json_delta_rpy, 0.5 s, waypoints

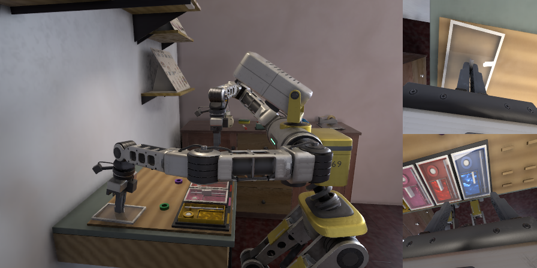R 314 -155 171, 0 0 -100, -7 -100 0, 80. L 638 140 32, 20 -3 -98, -15 -99 0, 4. Base. Camera 296 911 479, 8 -97 -24, -100 -8 -2

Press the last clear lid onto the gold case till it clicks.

{"right": {"position": {"x": -0.2, "y": 0.1, "z": 0.1}}, "left": {"position": {"x": -42.1, "y": 2.1, "z": 43.8}, "rotation": {"roll": 0.0, "pitch": -0.1, "yaw": 0.7}, "grip": 0.00}, "base": {"forward": 0.0, "left": -0.1, "turn_left": 0.0}}
